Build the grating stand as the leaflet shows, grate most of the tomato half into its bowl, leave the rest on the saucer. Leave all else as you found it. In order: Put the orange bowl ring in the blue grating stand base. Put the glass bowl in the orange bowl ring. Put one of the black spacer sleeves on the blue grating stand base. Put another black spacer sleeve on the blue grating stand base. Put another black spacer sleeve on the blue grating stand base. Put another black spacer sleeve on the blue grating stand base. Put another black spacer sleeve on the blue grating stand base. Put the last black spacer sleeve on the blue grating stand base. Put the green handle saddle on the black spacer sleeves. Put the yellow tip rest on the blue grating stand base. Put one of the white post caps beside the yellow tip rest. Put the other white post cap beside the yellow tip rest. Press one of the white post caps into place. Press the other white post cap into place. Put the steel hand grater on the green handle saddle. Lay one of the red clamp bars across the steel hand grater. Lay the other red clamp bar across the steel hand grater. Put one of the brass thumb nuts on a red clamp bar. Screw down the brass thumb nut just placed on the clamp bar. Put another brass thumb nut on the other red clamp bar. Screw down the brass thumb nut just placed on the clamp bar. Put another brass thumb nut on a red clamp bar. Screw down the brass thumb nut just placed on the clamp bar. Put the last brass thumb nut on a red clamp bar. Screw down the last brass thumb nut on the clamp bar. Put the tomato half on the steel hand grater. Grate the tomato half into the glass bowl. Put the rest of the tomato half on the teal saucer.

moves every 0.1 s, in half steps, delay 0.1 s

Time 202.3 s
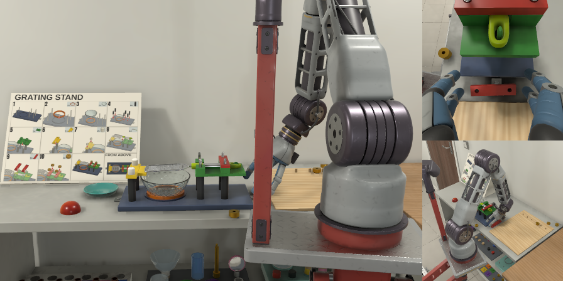C513 R530597547446584494490500599114t519435647i518565647m482564647r482435647e566455521

R502522500
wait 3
Rt500503500i500499500m500499500r500501500
Rt500506500i500496500m500495500r500505500
Rt500509500i500492500m500492500r500508500
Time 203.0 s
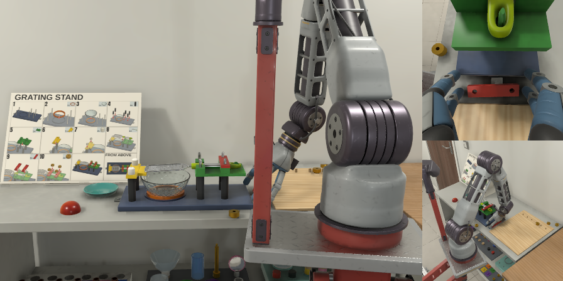C513 R530600547447584494490500599113t519435647i518565647m482564647r482435647e566457524

Rt500510500i500490500m500490500r500510500
Rt500501501i500496501m500496501r500504501
Rt500495500i500501500m500499500r500501500
Rt500497500i500499500m500501500
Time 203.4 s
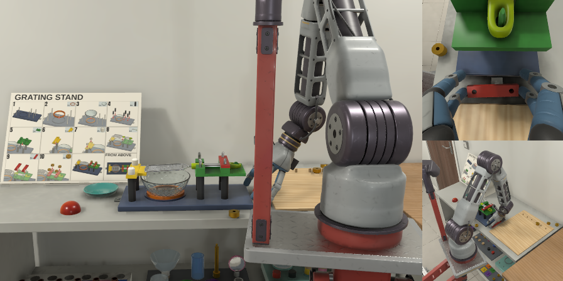C513 R530600547447584494490500599097t519444647i518556647m482557647r482443647e566457524

Rt500502499r500499499
Rt500506500r500499500
Rt500502500m500497500r500503500
Rt500506500i500492500m500489501r500511501
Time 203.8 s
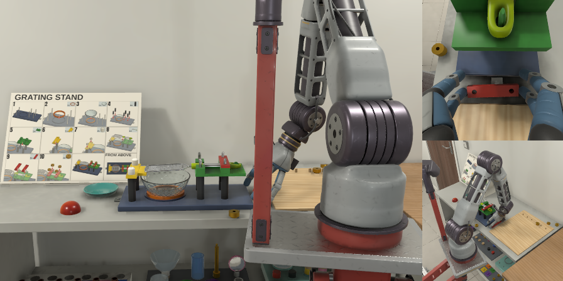C513 R530600547447584494490500599094t519445647i518555647m482558647r482442647e566457524

Rt500510501i500484501m500482501r500518501
Rt500512500i500483500m500480500r500520500
hold
R500496500i500494500m500481501r500519501
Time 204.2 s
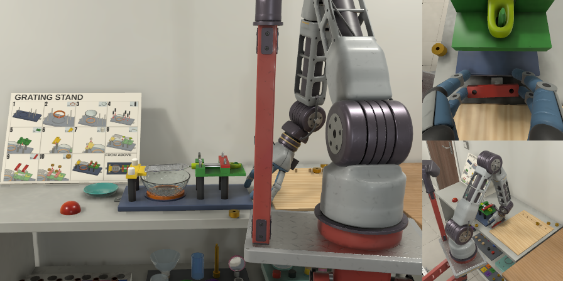C513 R530600547447584494490500599070t519455647i518541647m482555647r482445647e566457524

R500478500t500491499i500514499m500497500r500503500
R500452500
R500418500m500496500r500504500
R496394502500500498500t500497500m500495500r500505500
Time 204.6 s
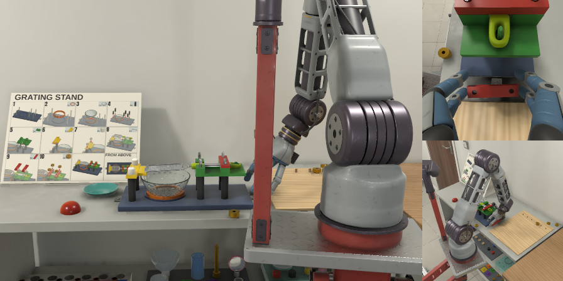C513 R530594547447584494490500599085t519449646i518549647m482556646r482444646e566454519

R484384501500500496500i500502500m500494500r500506500
R466390500500500492500m500493500
R434414499501502484500r500507500
R404440498501502476500m500492500
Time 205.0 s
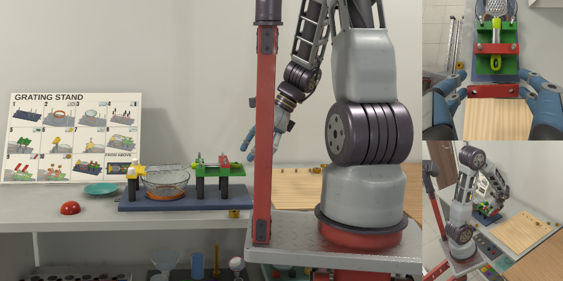C513 R524570547452588495490500600090t519447647i518553647m482556646r482444646e565440494

R384470499501504472500r500508501
R380488500503504472500m500491501r500509501
R378498500501504472500
R382500499501504472500m500491501r500510501
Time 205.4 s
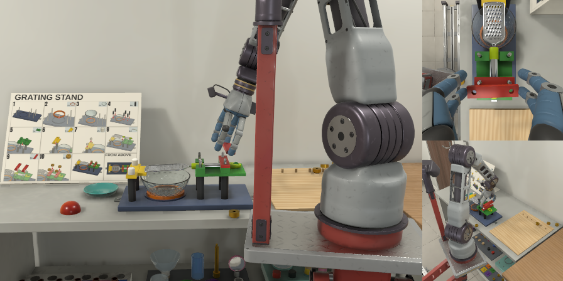C513 R501566547471596497492501600090t519447647i518553647m482556646r482444646e553441490

R410508498501504480500m500490501r500511501
R444518499501504488500
R476516501500502494500m500489501r500512501
R488508499m500488501
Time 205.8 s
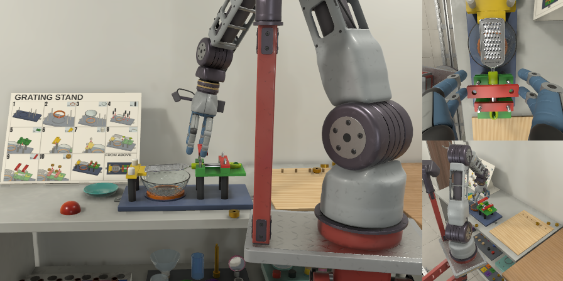C513 R488569547482598498494501600090t519447647i518553647m482556646r482444646e544443492

R498500500r500513501
Rm500487502r500513502
hold
Rm500486501r500514501
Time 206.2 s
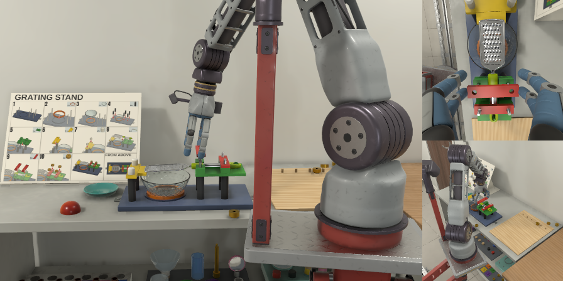C513 R488569547483598498494501600090t519447647i518553647m482556647r482444647e542444493

Rm500485501
R500502500r500515501
R498506502
R498510502502502498500m500484500
R498512500r500516500
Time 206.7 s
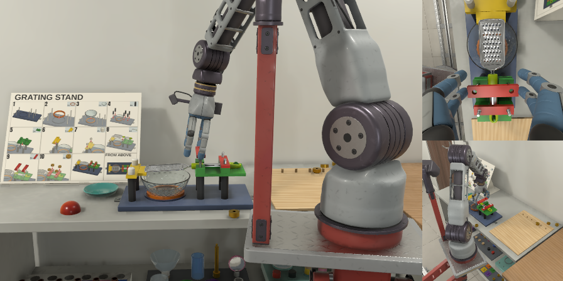C513 R487570547482598498494501600090t519447647i518553647m482556647r482445647e542444493

R500514498m500483500
R500514500m500483500r500517500
R500510500
Rm500482500r500518500
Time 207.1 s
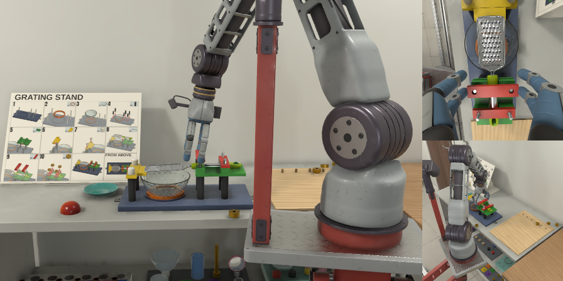C513 R487573547483599499495500600090t519447647i518553647m482555646r482444647e541445495

hold
Rm500481500r500519500
hold
R500502500r500520500
R500510500m500480500
R500518500r500521500
R500520500m500479500
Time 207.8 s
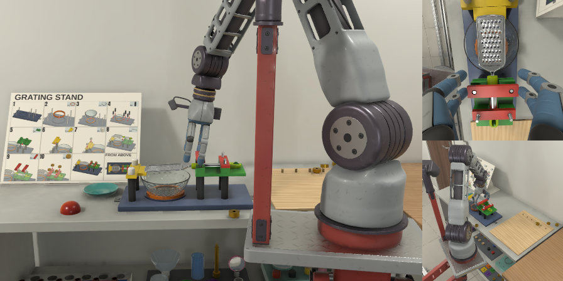C513 R487573547483599500495500600090t519447647i518553647m482555646r482445646e540446495

R500516500
R500510500r500522500
Rm500478499r500522499
Rr500523499
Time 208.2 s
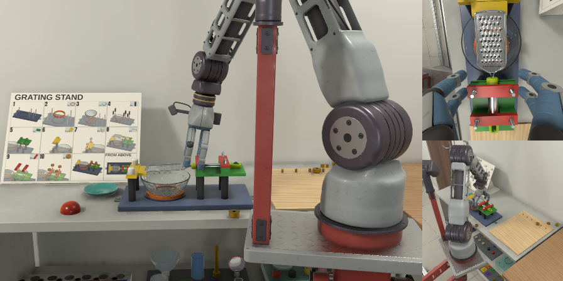C513 R487577547483599499495500600090t519447647i518553647m482555646r482445646e539447497

Rm500477499
hold
Rt500496500i500504500m500481501r500519501
R500500500500498500500t500492500i500508500m500485502r500515502
Rt500491500i500510500m500489503r500512503
Ri500507500m500490503r500510503
R500494500t500497500m500491503r500509503
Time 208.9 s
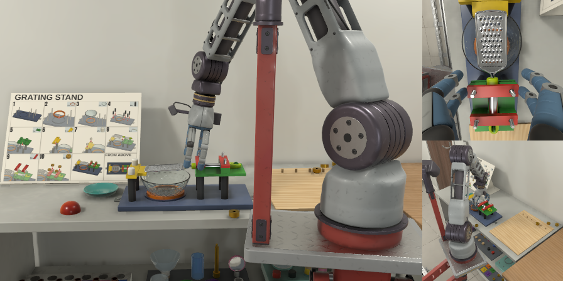C513 R487577547483599499494500600106t519439647i518561647m482556647r482444647e539447497

R500482500m500492502r500507502
R500478500m500494502r500506502
Rm500495501r500505501
R500496500m500497501r500504501
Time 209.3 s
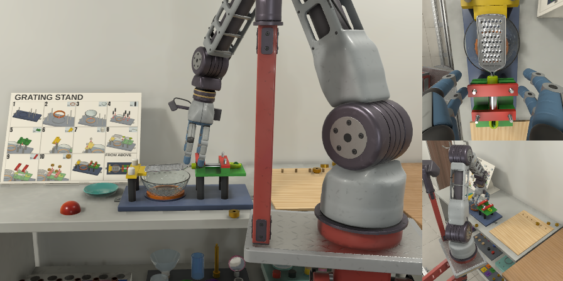C513 R487573547483599499494500600110t519437647i518563647m482556649r482444649e540446495

Rm500498500r500502500
Rm500499500r500501500
Rt500504500i500499500m500503499r500498499
R500482500t500507500i500496500m500506498r500495498
R502462498500498500500t500510500i500492500m500506498r500494498
R515454483500474498500t500511500i500490500
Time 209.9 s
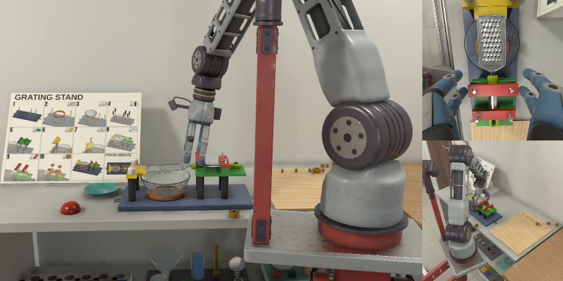C513 R487572547483599499494500600105t519440647i518562647m482559648r482442648e541445495

R534466460500446494500t500509500i500489500m500503499
R551482440502422490500t500507500i500489500
R557496433505410488500i500488500
R559506431506404490500t500503500i500488500
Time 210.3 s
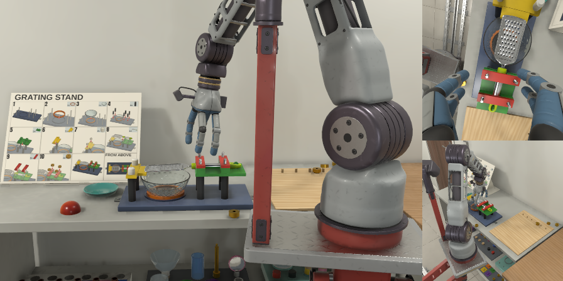C513 R494565540487599495463500593082t519452647i518550647m482564647r482437647e546441488

R559508429506404490500t500502500i500488500
R559514429508406492500t500503500i500488500
R557526431508408492500t500503500i500488500
R549550440508424494500t500503500i500488500
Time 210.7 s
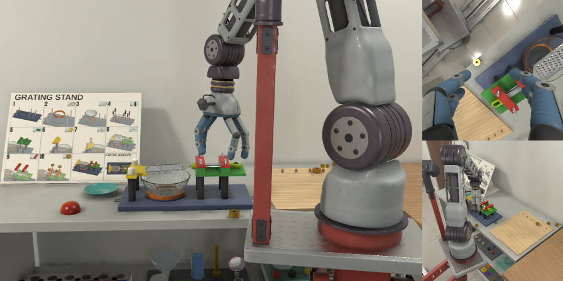C513 R507567524498600496410500543063t519456647i518534647m482564646r482437647e553437477

R536576458506444496500t500503500i500488500
R521592475502466498500t500503500i500488500
R511594488500484500500t500504500i500495500
R502582496t500504500i500495500
